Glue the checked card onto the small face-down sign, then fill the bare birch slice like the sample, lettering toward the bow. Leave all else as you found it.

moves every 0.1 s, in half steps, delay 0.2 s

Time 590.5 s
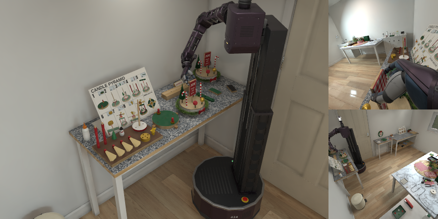C534 R545738678552562441426500433035t514507605i513571606m505537552r491535547l482535543e569660745

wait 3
R502500498t501513499i501488499
Rt500501500i500499500
Rt500498500i500502500
Rt500496500i500503500
Rt500492500i500508500m500500502r500500501l500500501
Rt499492500i499508500m500500505r500500503l500499503
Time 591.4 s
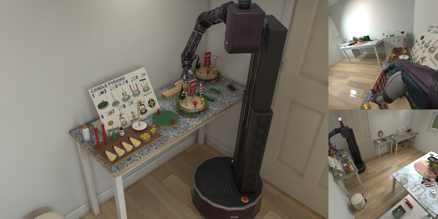C534 R545738678552562441426500433039t514504605i513574605m505537552r491535547l482535543e569660745

Rt499495500i499505500m500500506r500499503l500498505
Rt499499500m500500505r500499506l500499503
Ri500499500m500500505r500499504
Rm500499504r500500503l501500501
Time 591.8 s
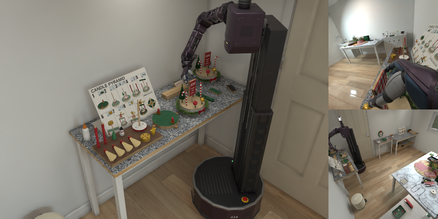C534 R545738678552562442426500433050t513497605i512581606m505537558r491534551l481533547e569660745

Rr500500502
hold
Rl500500501
Rr500500501l500500501
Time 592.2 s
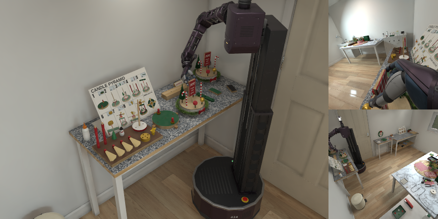C534 R545738678552562441426500433048t513498605i513580606m505536562r491534554l482533548e569660745

Rl500500501
R495496503l500500501
R489490509l500500501
R480482515
R473472519
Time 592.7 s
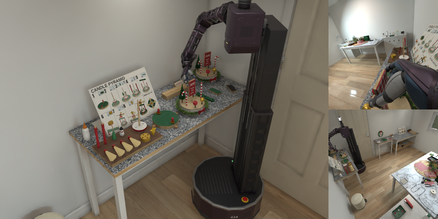C534 R544737679552562442426500433048t512498605i513580606m505536562r491534555l482533549e569659746

R473460519l501500501
R478446515
R486432510
R494422503
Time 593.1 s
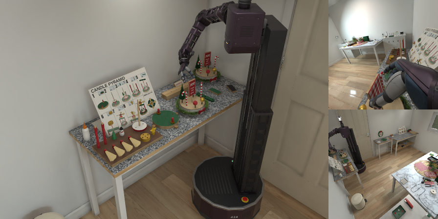C534 R539731683552562442426500433048t512498605i513580606m505536562r491534555l482533550e568654748

R500424498
R502432498
R500446498
R500464498
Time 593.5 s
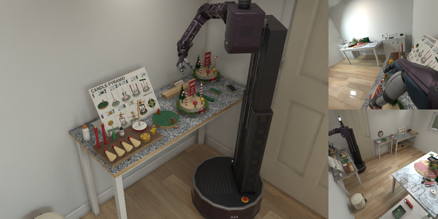C534 R538717684552562442425500433048t512498605i513580606m505536562r491534556l482533550e572645752

R501482496
R500492498
hold
hold
